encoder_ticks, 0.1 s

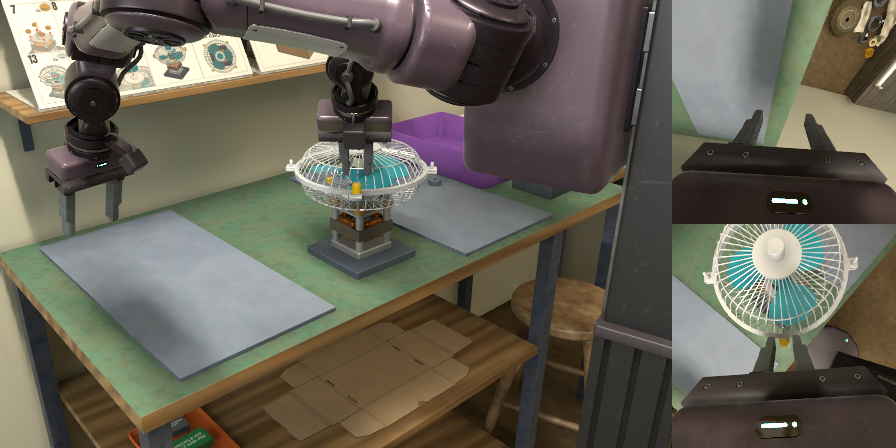R joints 129 -14 -115 109 -72 24 82, 363 2 228, 22 -37 -91, -86 -51 0, 24. L joints 112 50 -126 85 -57 7 -59, 609 338 197, 29 -2 -96, 9 100 0, 60. Torso joints 778. Base. Camera -218 866 589, 54 -74 -41, -81 -58 -1
3519,1891,736,3292,1226,2323,2985,24,3326,2619,613,3014,1394,2126,1373,60,778,0,0,2048

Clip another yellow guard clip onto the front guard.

3593,1949,721,3333,1252,2363,2950,30,3327,2618,614,3014,1393,2126,1374,60,778,0,0,2048
